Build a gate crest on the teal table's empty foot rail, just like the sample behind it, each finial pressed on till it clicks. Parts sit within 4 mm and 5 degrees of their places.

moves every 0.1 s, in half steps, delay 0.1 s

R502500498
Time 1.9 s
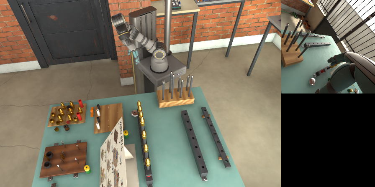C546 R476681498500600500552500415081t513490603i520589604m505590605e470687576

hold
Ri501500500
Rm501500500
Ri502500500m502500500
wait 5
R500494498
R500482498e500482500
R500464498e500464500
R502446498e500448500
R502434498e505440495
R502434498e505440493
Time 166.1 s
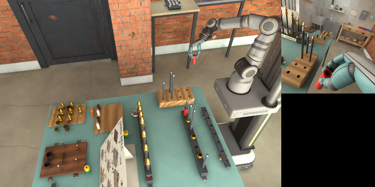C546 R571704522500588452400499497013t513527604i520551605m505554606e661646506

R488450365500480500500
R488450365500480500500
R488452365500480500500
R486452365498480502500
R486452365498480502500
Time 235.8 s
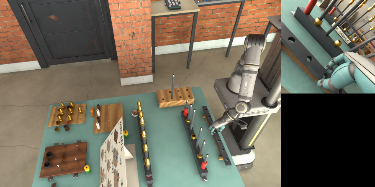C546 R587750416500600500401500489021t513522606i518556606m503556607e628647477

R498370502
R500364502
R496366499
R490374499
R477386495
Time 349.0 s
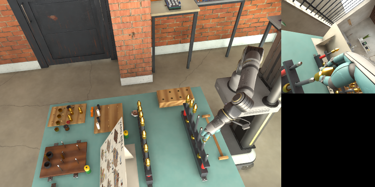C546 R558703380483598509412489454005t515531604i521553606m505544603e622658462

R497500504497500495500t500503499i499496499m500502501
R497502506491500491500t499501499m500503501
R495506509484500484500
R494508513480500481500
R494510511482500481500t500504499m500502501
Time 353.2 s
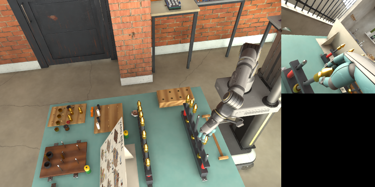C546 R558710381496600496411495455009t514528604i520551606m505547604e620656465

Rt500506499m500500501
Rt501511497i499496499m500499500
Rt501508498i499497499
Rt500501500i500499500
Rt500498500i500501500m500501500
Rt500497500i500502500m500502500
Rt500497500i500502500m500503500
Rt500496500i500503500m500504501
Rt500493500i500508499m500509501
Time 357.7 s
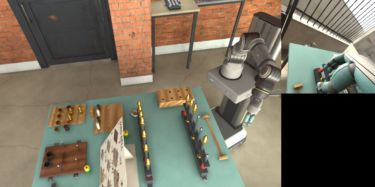C546 R610690393498600495438495421033t513516604i520562605m505562605e629657495

B497443582
B497447576
B497452569
B498458560
B498465550
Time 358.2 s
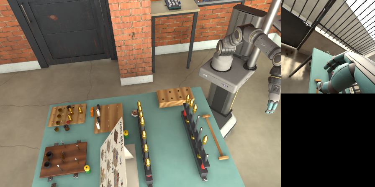C546 R635690409499600495460495408033t513516604i520562605m505562605e628657513

B498473539
B498482527
B499491514
B500495507
B502491508
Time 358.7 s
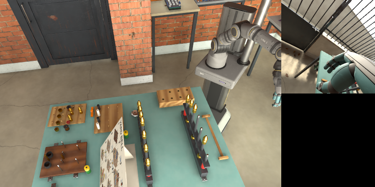C546 R642690416500600495468495405033t513516604i520562605m505562605e626657518

B505482517
B508473526
B510464535
B512456542
B515449550
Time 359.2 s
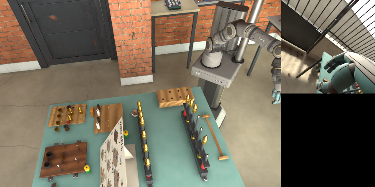C546 R644690423500600495477495403033t513516604i520562605m505562605e618657524

B518443556
B520438562
B521433566
B522430570
B523427572
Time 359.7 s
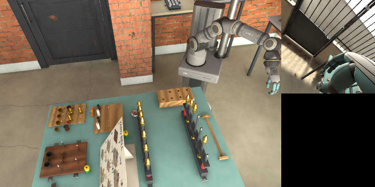C546 R644690439501600495499495400033t513516604i520562605m505562605e597657532

B524426573
B524426572
B523428571
B522430569
B521434566
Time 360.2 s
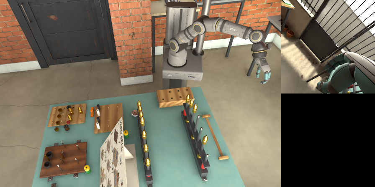C546 R639690458503600496523495403033t513516604i520562605m505562605e572657537

B520438562
B518444556
B515449550
B512457542
B510465535
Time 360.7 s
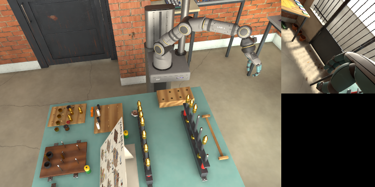C546 R633690471503600496541495409033t513516604i520562605m505562605e552657536

B508473526
B505482517
B502491508
hold
hold
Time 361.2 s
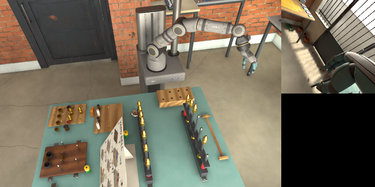C546 R631690474504600496546495411033t513516604i520562605m505562605e546657534

hold
hold
R482502498500502500500
R464506497500506500500
R432512497500510500500
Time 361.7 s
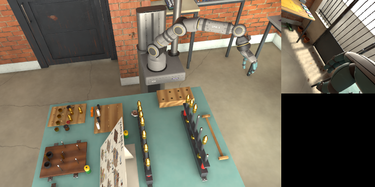C546 R629691474503600496545495411033t513516604i520562605m505562605e545655535

R402516496500514502500
R379522495500518502500
R368524494500520502500
R364526493500522502500
R362526493501522504500
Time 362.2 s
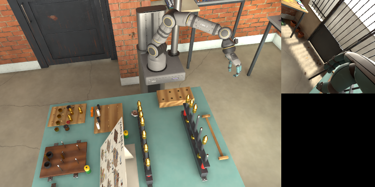C546 R606695473503600495534495406033t513516604i520562605m505562605e529646544

R362526493501522504500
R362526493501522504500
R362528493499520504500
R362528493499522504500
R364528493500520502500
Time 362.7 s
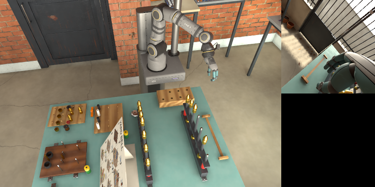C546 R577701472500600495519495402033t513516604i520562605m505562605e516642555

R364526493502522502500
R364526493502522502500
R364526493501522504500
R364528493499522504500
R364528493499520504500
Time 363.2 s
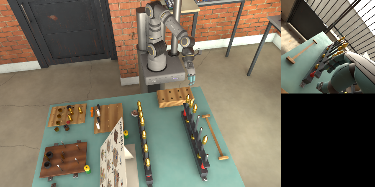C546 R549707471498600495503496400033t513516604i520562605m505562605e507643564

R364528493499520504500
R364526493502520502500
R364526493501522504500
R362528493501522504500
R364528493499522504500
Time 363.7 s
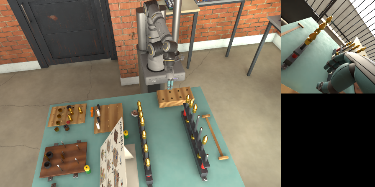C546 R520712470495600496489496401033t513516604i520562605m505562605e504644570

R364528493500522502500e494502501
R364528493500522502500e495500493
R364526493499522504500
R364526491499522504500
R364526491499522504500
